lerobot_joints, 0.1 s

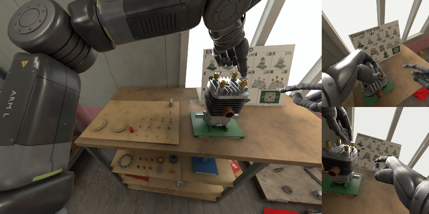R joints -18 117 38 122 -104 24 -110, 528 -193 179, 29 49 -82, 92 9 38, 0, tips 33 78 94, 29 110 121, 5 40 64, -10 38 59, -22 37 55. L joints 141 20 -102 88 95 -61 92, 564 -44 267, 8 -49 -87, -99 -15 0, 10, tips 15 -30 124, 16 -65 125, 6 -43 74, -10 -40 66, -21 -40 59. Torso joints 170. Base. Head 25 30. Camera 168 37 410, 68 37 -64, 41 -91 -8
{"right_j1.pos": -17.8, "right_j2.pos": 117.0, "right_j3.pos": 37.8, "right_j4.pos": 121.6, "right_j5.pos": -104.1, "right_j6.pos": 24.0, "right_j7.pos": -110.3, "right_grip.pos": 0, "right_thumb_x.pos": 32.6, "right_thumb_y.pos": 77.8, "right_thumb_z.pos": 94.4, "right_index_x.pos": 29.2, "right_index_y.pos": 109.7, "right_index_z.pos": 121.1, "right_middle_x.pos": 5.3, "right_middle_y.pos": 39.8, "right_middle_z.pos": 64.4, "right_ring_x.pos": -9.8, "right_ring_y.pos": 38.0, "right_ring_z.pos": 58.8, "right_little_x.pos": -22.0, "right_little_y.pos": 37.1, "right_little_z.pos": 54.9, "left_j1.pos": 141.0, "left_j2.pos": 20.1, "left_j3.pos": -101.6, "left_j4.pos": 88.0, "left_j5.pos": 94.8, "left_j6.pos": -61.0, "left_j7.pos": 92.0, "left_grip.pos": 10, "left_thumb_x.pos": 15.4, "left_thumb_y.pos": -29.5, "left_thumb_z.pos": 124.3, "left_index_x.pos": 15.6, "left_index_y.pos": -65.5, "left_index_z.pos": 125.0, "left_middle_x.pos": 6.1, "left_middle_y.pos": -43.1, "left_middle_z.pos": 73.9, "left_ring_x.pos": -10.1, "left_ring_y.pos": -40.4, "left_ring_z.pos": 65.7, "left_little_x.pos": -21.4, "left_little_y.pos": -39.6, "left_little_z.pos": 59.2, "t1.pos": 170.1, "forward.pos": 0.0, "left.pos": 0.0, "turn_left.pos": 0.0, "pan.pos": 25.0, "tilt.pos": 30.1}

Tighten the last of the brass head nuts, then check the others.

{"right_j1.pos": -17.8, "right_j2.pos": 117.0, "right_j3.pos": 37.8, "right_j4.pos": 121.6, "right_j5.pos": -104.1, "right_j6.pos": 23.9, "right_j7.pos": -110.3, "right_grip.pos": 0, "right_thumb_x.pos": 32.5, "right_thumb_y.pos": 78.4, "right_thumb_z.pos": 94.1, "right_index_x.pos": 29.2, "right_index_y.pos": 109.5, "right_index_z.pos": 121.2, "right_middle_x.pos": 5.4, "right_middle_y.pos": 39.8, "right_middle_z.pos": 64.3, "right_ring_x.pos": -9.9, "right_ring_y.pos": 37.3, "right_ring_z.pos": 58.8, "right_little_x.pos": -21.5, "right_little_y.pos": 37.2, "right_little_z.pos": 55.2, "left_j1.pos": 142.7, "left_j2.pos": 16.3, "left_j3.pos": -104.1, "left_j4.pos": 84.0, "left_j5.pos": 92.6, "left_j6.pos": -65.3, "left_j7.pos": 100.8, "left_grip.pos": 14, "left_thumb_x.pos": 15.3, "left_thumb_y.pos": -26.7, "left_thumb_z.pos": 124.3, "left_index_x.pos": 14.8, "left_index_y.pos": -67.0, "left_index_z.pos": 125.0, "left_middle_x.pos": 6.1, "left_middle_y.pos": -43.7, "left_middle_z.pos": 74.7, "left_ring_x.pos": -9.6, "left_ring_y.pos": -40.4, "left_ring_z.pos": 66.5, "left_little_x.pos": -21.2, "left_little_y.pos": -39.7, "left_little_z.pos": 59.4, "t1.pos": 170.0, "forward.pos": 0.0, "left.pos": -0.1, "turn_left.pos": 0.0, "pan.pos": 24.9, "tilt.pos": 30.1}
